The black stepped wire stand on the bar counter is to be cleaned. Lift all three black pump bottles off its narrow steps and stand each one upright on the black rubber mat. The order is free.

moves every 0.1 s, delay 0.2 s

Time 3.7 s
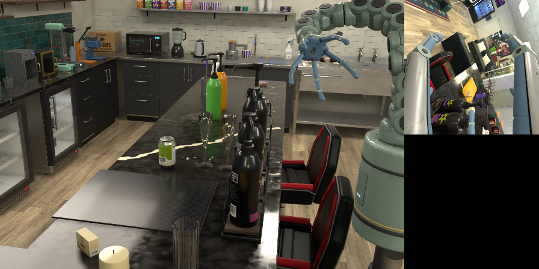C519 R590555560500530405401484495182t500400692i595469692m559581692r441581692l405469692e639517635

hold
Ri504499499l496499499
Ri515495493l485495493
Ri527491486l473491486
Ri530490483l470490483
Ri526492483l474492483
Ri515495488l485495488
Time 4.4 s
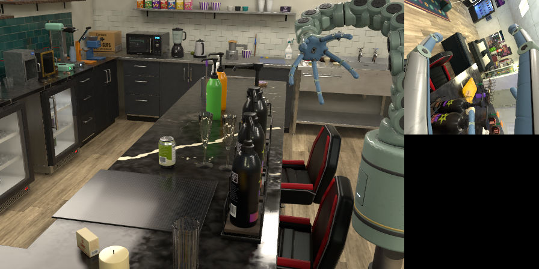C519 R590555560500530405401484495182t500400691i622460678m559581692r441581692l378460678e639517635

Ri508497493l492497493
hold
Ri505498495l495498495
R500502500i503499497l497499497
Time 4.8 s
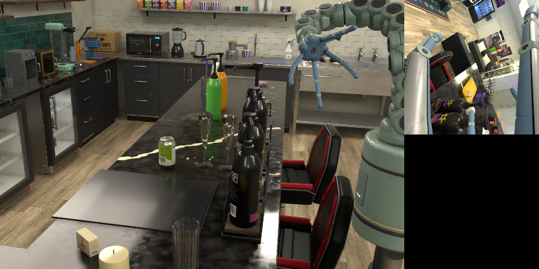C519 R590555560500530405401484495182t500400692i636456668m559581692r441581692l364456668e639517635

R500507500e500507500
R500513500e500514500
R500519500e500519500
R500524500e500522501
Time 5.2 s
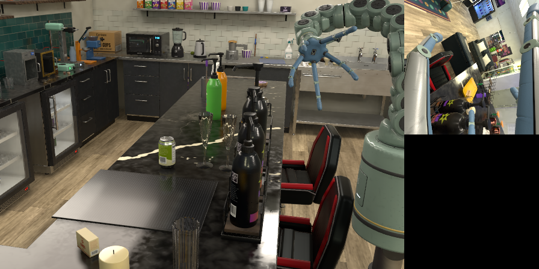C519 R590558560500530405401484495182t500400691i637456667m559581692r441581692l363456667e639520635

R500524500e500522501
R500521500e500521500
R500522500e500521500
R500521500e500520500
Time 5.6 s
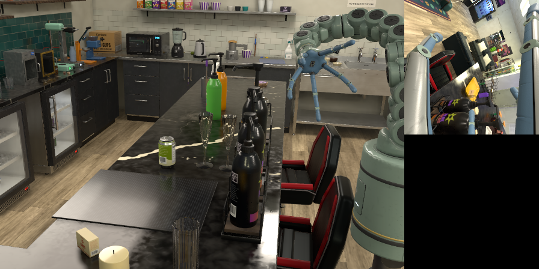C519 R590568560500530405401484495182t500400691i637456667m559581692r441581692l363456667e639529635

R500518500e500519500
R500518500e500519500
R500519500e500519499
R500521500e500520499
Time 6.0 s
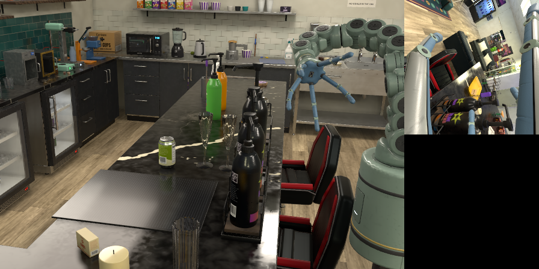C519 R590576560500530405402484495182t500400691i637456667m559581692r441581692l363456667e639537635

R500522500e500522500
R500521500e500522500
R500522500e500522500
R500520500e500521500
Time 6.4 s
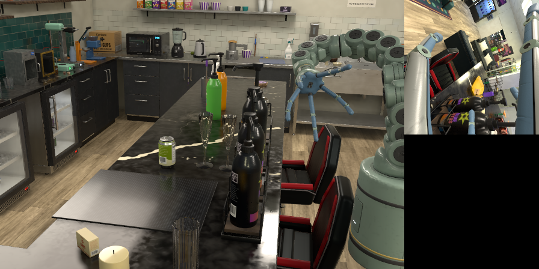C519 R590585560500530405401484495182t500400691i637456667m559581692r441581692l363456667e639547635

R500516500e501518499
R500509500e501512499
Re500505499
hold
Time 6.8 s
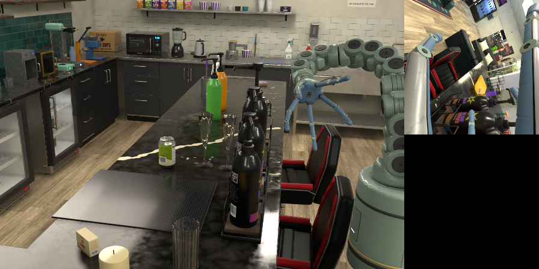C519 R590592560500530405401484495182t500400691i637456667m559581692r441581692l363456667e639554635

hold
hold
R500501501502500503500t500505500m497496500r503496500
R500500501503500506500t500511500m494492500r506492500
R500499501506500510500t500512500m493491500r507491500
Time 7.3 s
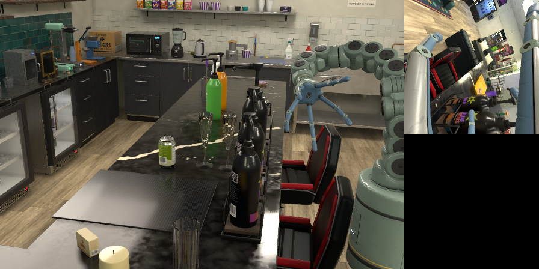C519 R590592560500530405402483495182t500400692i637456667m559581692r441581692l363456667e640554635

R500499502508500513500t500509500m494491500r506491500
R500500502510500515500t500506500m494491500r506491500
R500500502510499516500t500505500m494491500r506491500
R500499502511499516500t500506500m494491500r506491500
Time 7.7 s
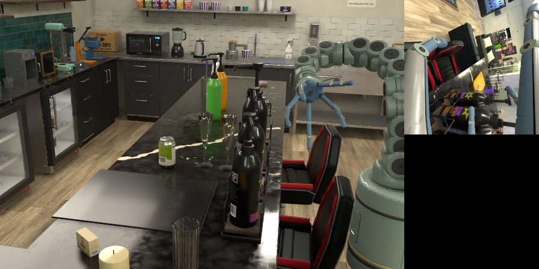C519 R589592561494539408405468492158t500414692i637456667m550569692r450569692l363456667e645550632

R499499502511499515500t500507500m494491500r506491500
R500500502512498515500t500508500m494492500r506492500
R499500502512497515500t500508500m498497500r502497500
R499500502512497515500t500508500m498498500r502498500
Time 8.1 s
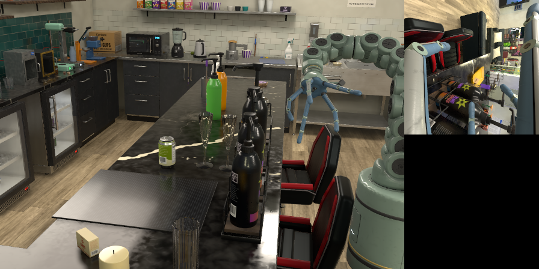C519 R589593562486551415415449484133t500423692i637456667m542557692r458557692l363456667e652545628

R499500502512497514500t500499500i502499498m498497500r502497500l498499498
R500500501512496514500t500510500i499500501m491488499r509488499l501500501
R500500501513496514500t500502500i502499498m500500499r500500499l498499498
R499501502513496513500t500509500i501500499m498498500r502498500l499500499
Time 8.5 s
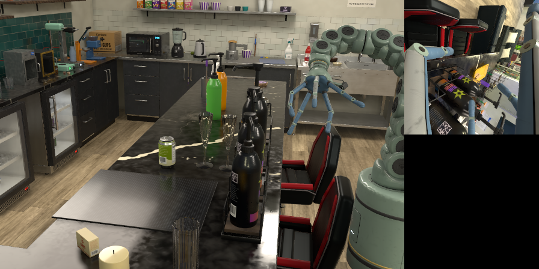C519 R588594564477562425429436469122t500429692i637455667m538553692r462553692l363455667e658541624

R499501501513496513500t500498499m505506500r495506500
R499501501514496512500i501500499
R498500502514496512500t500497500l499500499
R497501502515496512500
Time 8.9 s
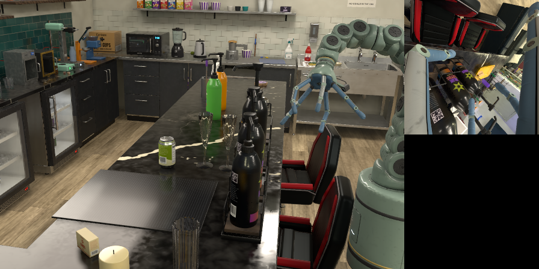C519 R587594565469570436445432452115t500435691i638455666m537551691r463551691l362455666e664538618

R498502502515496511500
R498503502515496511500
R497503502515495511500
R498502502515496510500
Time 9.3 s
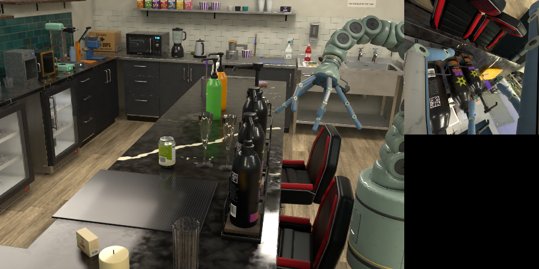C519 R585595567460577450460436435120t500434692i639455665m539553691r461553691l362455665e669534611

R497501502516497510500
R498503501516497509500
R498503502516497509500
R497502503516497510500
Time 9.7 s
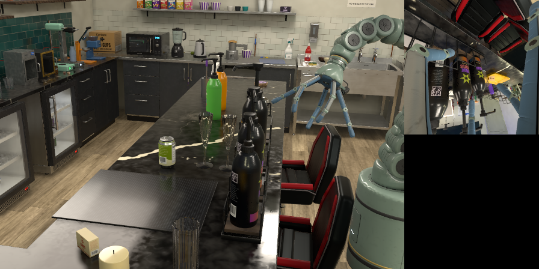C519 R584597569451580466473448419120t500434692i639455665m539553691r461553691l362455665e674532603

R497503503517497509500
R497504502517497509500
R497504503517498509500
R497503504516499509500
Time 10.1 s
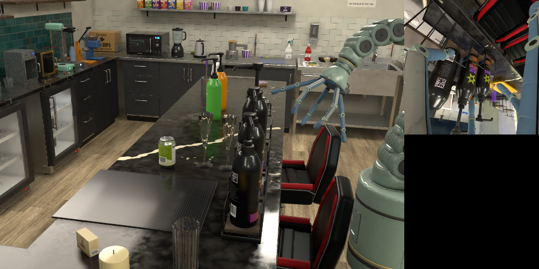C519 R582598571441579483482467407120t500434692i639455665m539553691r461553691l362455665e680531592

R498505504516499508500
R497504503515498507500
R497503504512499506500
R498503503508499505500
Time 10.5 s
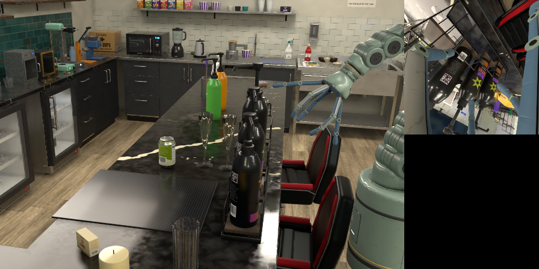C519 R580599573432573500488489401120t500434692i639455665m539553691r461553691l361455665e685532581

R499502503506500503500
R500499501503500502500
hold
hold
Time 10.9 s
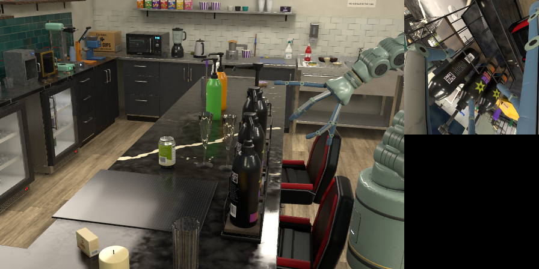C519 R579600575427568508489500401120t500434692i639455665m539553691r461553691l361455665e687535577

hold
R492499500
R483499501500500501500
R472498502
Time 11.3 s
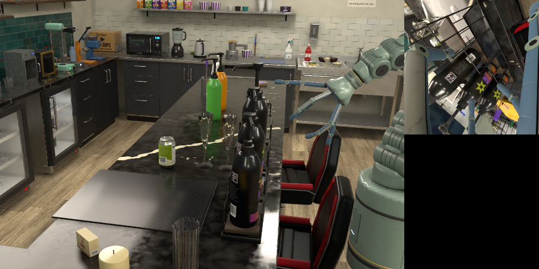C519 R578600575427568508489500401120t500434692i639455665m539553691r461553691l361455665e686534577

R464498502501500502500
R458498503501500503500
R457498502
R461498503500500503500
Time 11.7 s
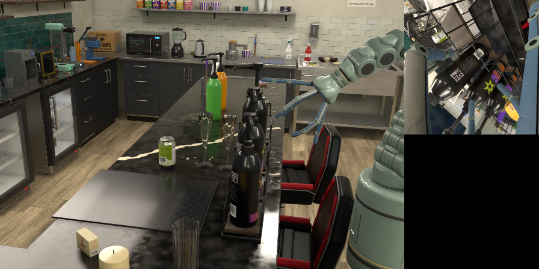C519 R563599576426567509489500401120t500434692i639455665m539553691r461553691l361455665e672531574

R465500504
R472500503
R477501502500499502500
R485499501
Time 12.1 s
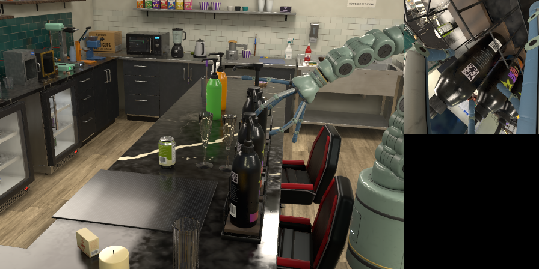C519 R548598577425565509489500401120t500434692i639455665m539553691r461553691l362455665e657530574

R493499501
hold
R499501500
hold
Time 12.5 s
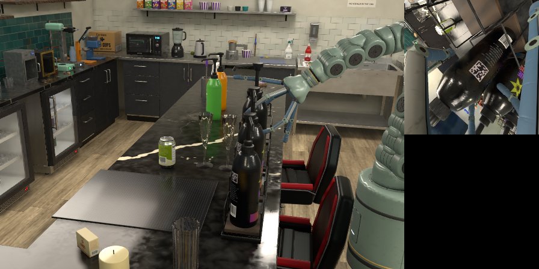C519 R544598578424564508489500401120t500434692i639455665m539553691r461553691l362455665e653530574

hold
R496500501t500505500m498497500r502497500
R493500501t500511500m495493500r505493500
R494501501t500513500m493490501r507490501
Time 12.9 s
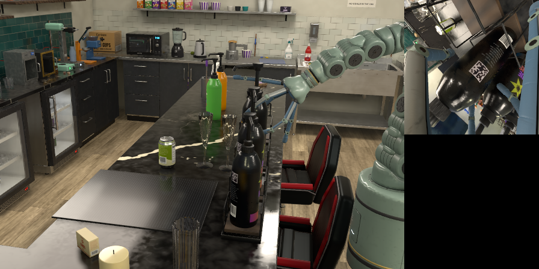C519 R543598578424564508489500401118t500435692i639455665m538553691r462553691l362455665e653530574

Rt500508500m493490501r507490501
Rm493490500r507490500
Rt500504500m493490500r507490500
Rt500510500m493491500r507491500
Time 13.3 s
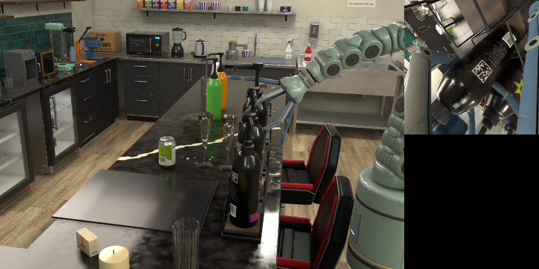C519 R541598578424564508489500401090t500447692i639455665m530541692r470541692l361455665e651530574

Rt500512500m500500499r503496500
Rt500506499i499500501m497495499r503497499l501500501
Rt500518496i495502505m488484496r509488496l506502506
Rt500531492i491503508m480473493r516479493l509503508
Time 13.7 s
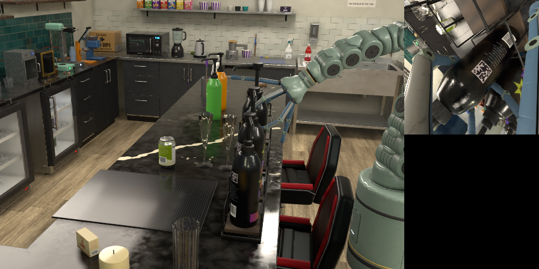C519 R541598578424564508489500401080t500451692i639455665m528539692r476533692l362455665e651530574

Rt500537490i490503509m479471491r517477492l509503508
R501498500t500539489i490503508m478470491r517477492l509503507
R502492500500500498500i491503507m479471491r517478492l509503507
R502482500500500496500i492503506l509503507
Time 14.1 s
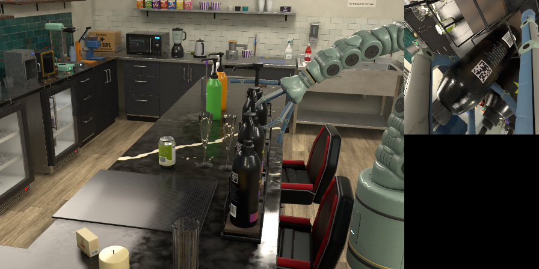C519 R541598578424564508489500401075t500451692i628459675m527537691r478530691l372458675e651530575

R501468499500500497500i492502505r516479492l510503506
R500457500500500499500i494502504m479470490r515481493l505502504
R502452499500500500500i495502503m479470490r514482493
R501456499i495502503m479469490r514482493l503501502e503488499
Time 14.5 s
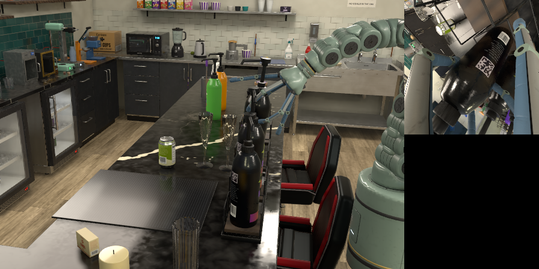C519 R542589578428569508489500401072t500453691i617462682m527537691r480528690l384462683e651526578

R500468499m479469490r514482493l499500499
R500480500i496501502m480469490r514483493
R501489501i496501502m480469490r514483494
Rm480468490r515483494
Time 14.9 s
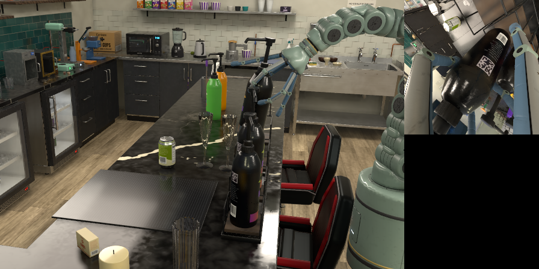C519 R542576578428569508489500401072t500453691i612464685m527537691r480527690l388463686e651523578

Ri496501501m480468490r515483494
Ri497501501m480468490r515483494
R500497499500500499500i496501501m481468490r515484494
R496494498499499497500i496501502m481468490r515484494
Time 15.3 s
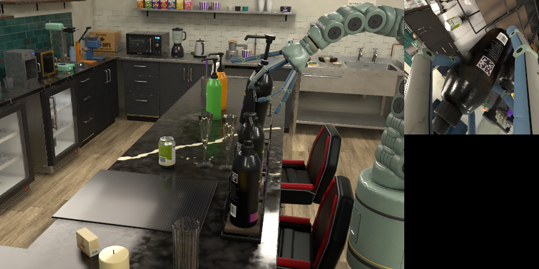C519 R542575578427568508489500401072t500453691i607465687m527537692r480527690l387463686e652523578

R489492497498498495500m481468490r515484494
R481490498497497492500m481467490r515484494
R474490499497496491500m482467490r515484494
R466493503498495492500m482467490r515484494
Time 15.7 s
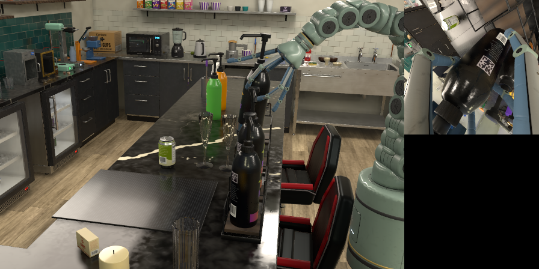C519 R538573577433574504492498400072t500453691i603467689m527537692r480527690l387463686e642522580

R460497510499494495500m482467490r515485494
R456502515500494498500m482467489r515485494
R453509517501494500500m482466489r515485494
R455516517502495502500m481466489r514486494
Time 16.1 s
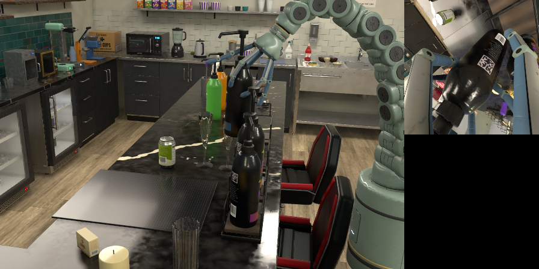C519 R522573580441580496500495400072t500453691i603467689m527537691r480527690l387463686e618526584

R458523518501497503500m482466489r514486494
R463528518500500503500m482466489r514487495
R466535517500502502500m482465489r513487495
R469538514500504501500m481465489r513487495
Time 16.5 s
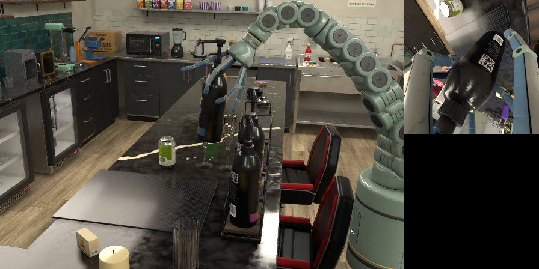C519 R503584588440580494505496400071t500453691i603467689m527537691r481526690l387463686e600537587

R472540512500505500500m481465488r513488495
R474540511500507500500m481464488r513488495
R475543509500509500500m481464489r513488496
R476541508500511500500m481464488r512488496
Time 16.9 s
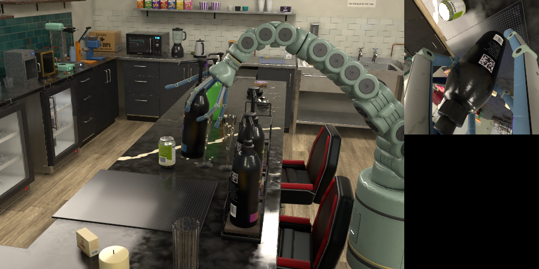C519 R490603594440580498498496400071t500453691i603467689m527537691r481526690l387463686e588549588

R477542507500514500500m481464488r512489496
R478538506500515501500m481464488r512489496
R485531502500514501500m481463488r512489496
R493522499500511501500m481463488r512489496
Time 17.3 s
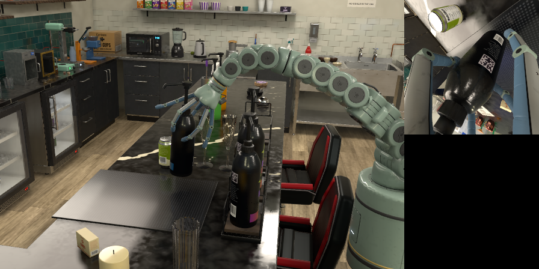C519 R479621598441580509479496402071t500453691i603467689m527537692r481527690l387463686e578561584

R498512497500508501500m481463488r512490496
R501505498500505500500m481463488r512490496
Rm481463488r512490496
R502503499500501499500m481462487r512490496
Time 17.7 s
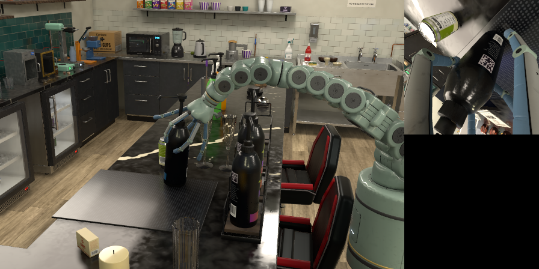C519 R477628599441579517467496406071t500453691i603467689m527537691r481527690l387463686e575565580

Rm481462487r511490496
Rm481462487r511490496
R500505500t500521495m489478495r506495498l497499498
R500506500t500502500m499498500r501499500l499500500
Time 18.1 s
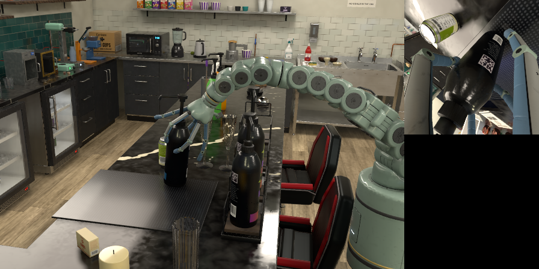C519 R477628599442579517467496406071t500453691i603467689m527537691r481527690l387463686e575565580

R501507499t500499500m500501500r500501500
Rt500499500m501501500r499501500
Rt500499500m501502500r499501500l501500500
Rt500499500m502502500r500501500l500500501
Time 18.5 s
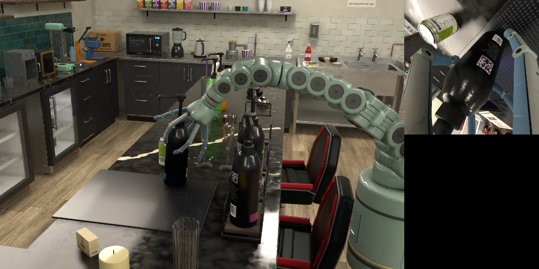C519 R477630599442580517467496406077t500450691i603467689m527538691r479529691l387463685e575566580

R501500500t500494500i517494490m504506500r493510500l488496492
Rt500487500i520494489m507510500r486519500l484495489
Rt500482500i519494488m509513500r482525499l485495488
Rt500488500i517494487m508511500r489516500l493498495
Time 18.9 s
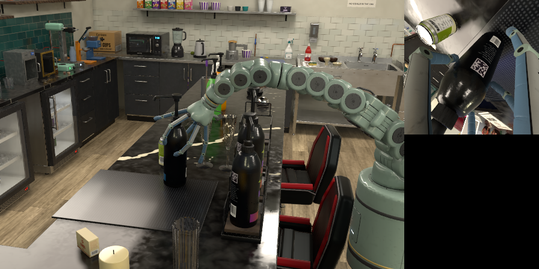C519 R477630599442580517467496406095t500442691i617462682m532544691r471540691l377460679e575566580

Rt500497500i515495488m504506500r496505500l495498495
R503491501500502501500t500503500l495498495
R507479502500505501500i505498496r501498500l491497492
R514465501500508501500i502499498
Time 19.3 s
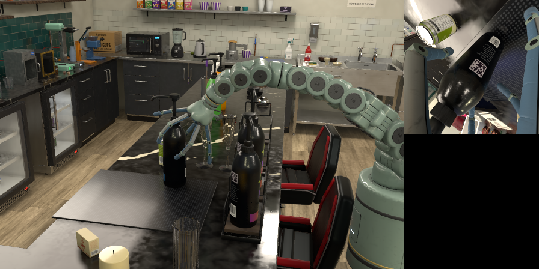C519 R477629599442580518466496406123t500432691i636456668m539554692r460555691l370458672e575565580

R519458499500511501500l495498495
R524454495500512501500
R527453492501511501500
R532455489502510502500
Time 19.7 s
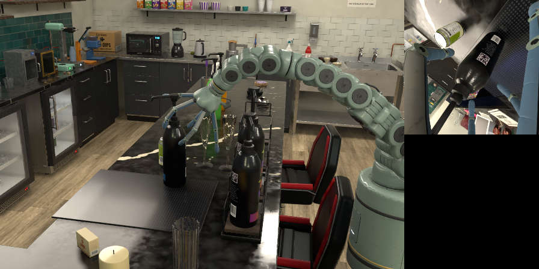C519 R485612599443578526453495412121t500433691i638455666m539554692r461554691l362455666e582555576

R536459487502508502500
R542468486501505502500
R547479487501502502500
R551487487501499502500
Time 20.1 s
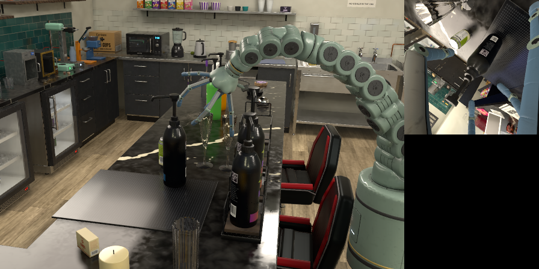C519 R500595594443575534444494418121t500433691i638455666m539554692r461554691l362455665e597541570

R552493488500497501500
R551498488500495501500
R554502488499494502500
R555504486499492502500
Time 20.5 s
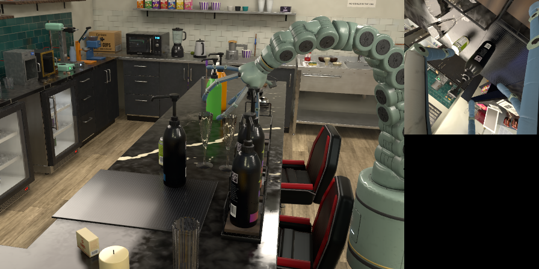C519 R521591589438572533447493415121t500433691i638455666m539554692r461554691l362455665e622530570

R555506485500490501500
R552508480500489500500
R548510474501488499500
R543513468501487498500
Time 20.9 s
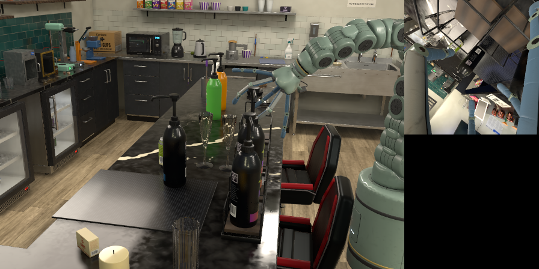C519 R544593582431568524459491409121t500433691i638455666m539554692r461554691l362455665e649528571

R537516462501486497500
R530519458501487496500
R522521454502488495500
R514523456502489495500
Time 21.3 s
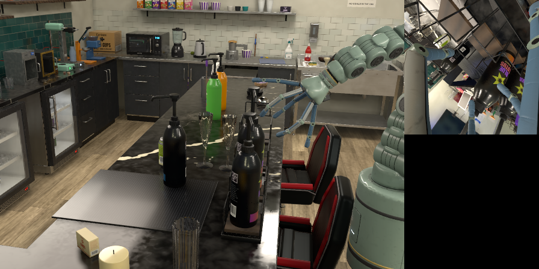C519 R560600567429569513476494403121t500433691i638455666m539554692r461554691l362455665e665530571

R509522461502491495500
R506517470502494496500
R503512478501496497500
R502506488
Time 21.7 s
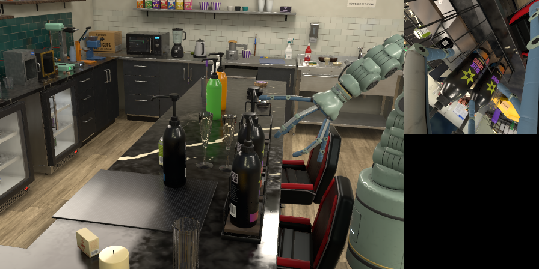C519 R565609551431572508488499401121t500433691i638455666m539554692r461554691l362455665e664532564

R501502496500499500500
R500500499500499500500
hold
hold
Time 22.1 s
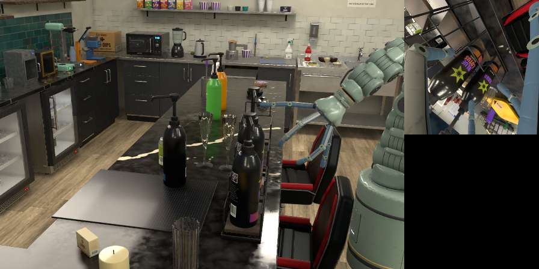C519 R566611548432573507490500401121t500433691i638455666m539554692r461554691l362455665e663532563

R495500501500500501500
R488501501501500503500
R477502502501500505500e487504492
R467503503501500506500e478505491
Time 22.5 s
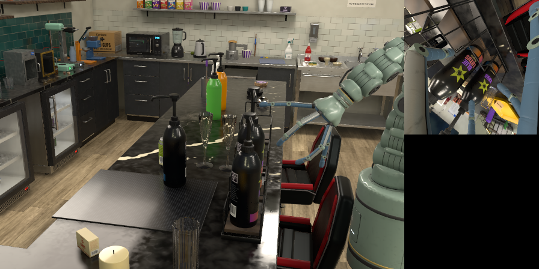C519 R563611548431572507490500400121t500433691i638455666m539554692r461554691l362455665e662533562

R463503504500500506500e475506490
R463502503500500506500e476507489
R469501504500500505500
R473501503500500504500
